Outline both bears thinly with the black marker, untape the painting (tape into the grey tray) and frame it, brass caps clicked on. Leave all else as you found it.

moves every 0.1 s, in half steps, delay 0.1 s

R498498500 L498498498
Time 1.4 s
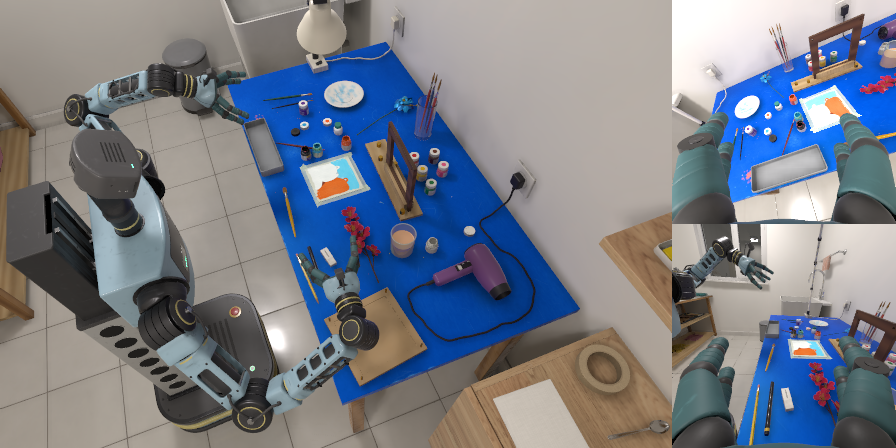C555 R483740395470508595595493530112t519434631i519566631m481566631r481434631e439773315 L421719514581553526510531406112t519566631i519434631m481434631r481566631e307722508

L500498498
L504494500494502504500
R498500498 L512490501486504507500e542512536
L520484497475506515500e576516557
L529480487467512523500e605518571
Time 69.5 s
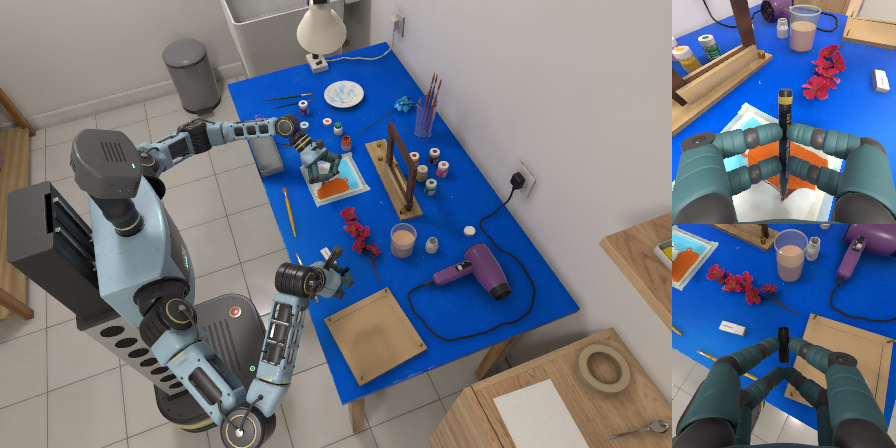C555 R489758386539582542573500432006t519489631i519511631m481506630r481494630e442745298 L485781486562557447435500424002t519509607i519491607m481491607r481509607e374759516

Ri502488495 L499498482
Ri502488495 L499500484
Ri502488495 L497500486
Ri502489495 L495500486
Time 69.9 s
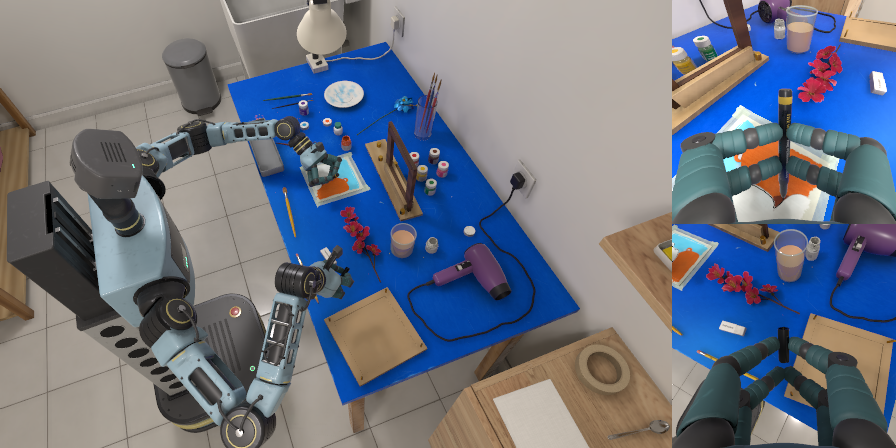C555 R489758386539582542573500432006t519489631i519511631m481506630r481494630e442745298 L485781483562557447435500424002t519509607i519491607m481491607r481509607e374759516

Ri502489495 L493500486
Ri502488495 L493500488
Ri502488495 L493498488
Ri502489495 L491498488
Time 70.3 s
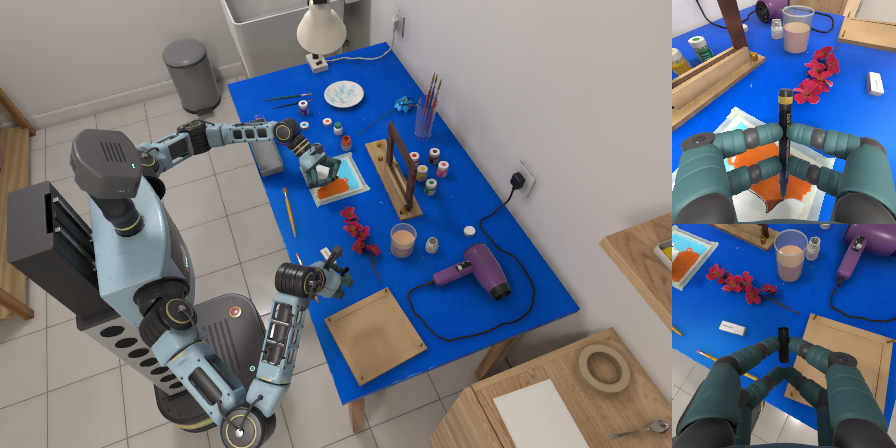C555 R489758386539582542573500432006t519489631i519511631m481506630r481494630e442745298 L484781481562557447435500424002t519510607i519491607m481491607r481509607e374759516

Ri502489495 L491500488
Ri502489495 L488500489
Ri502488495 L486500489
Ri502488495 L484500489
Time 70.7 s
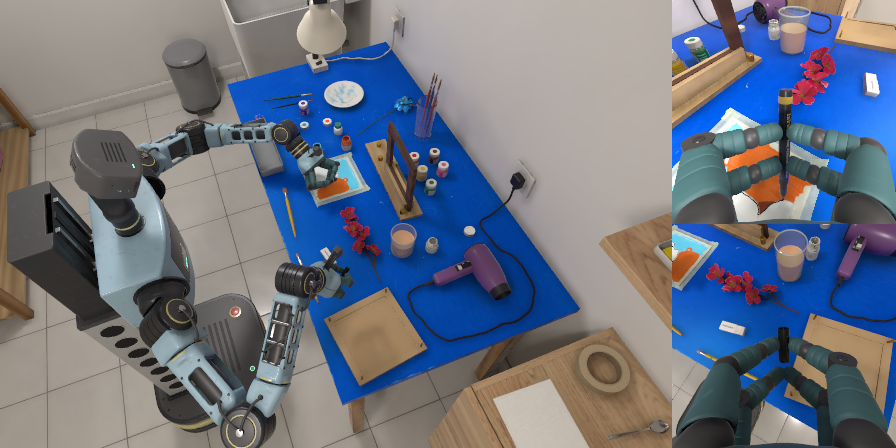C555 R489758386539582542573500432006t519489631i519511631m481506630r481494630e442745298 L483781479562557447435500424002t519510607i519491607m481491607r481509607e372759516

Ri502489495
Ri502489495 L492498496
Ri502489495
Ri502489495
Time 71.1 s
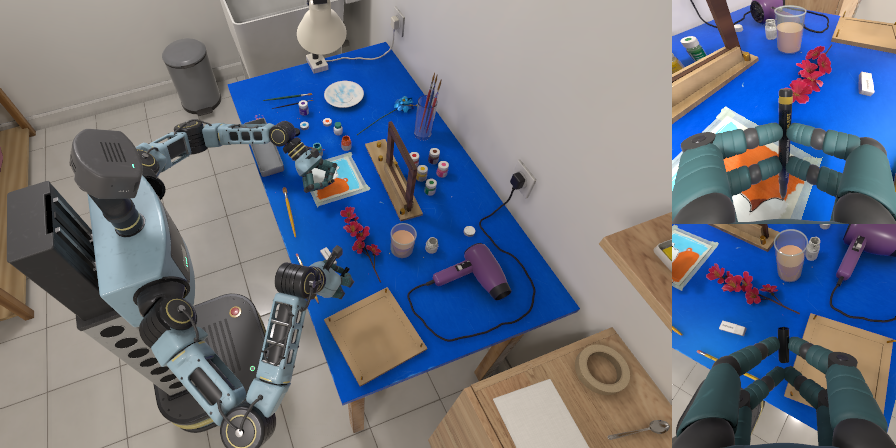C555 R489758386539582542573500432006t519489631i519511631m481506630r481494630e442745298 L481781478562557447435500424002t519510607i519491607m481491607r481509607e371759517

Ri502489495
Ri502489495
Ri502489495 L504496500
Ri502489495 L512490503
Ri502489495 L530488507
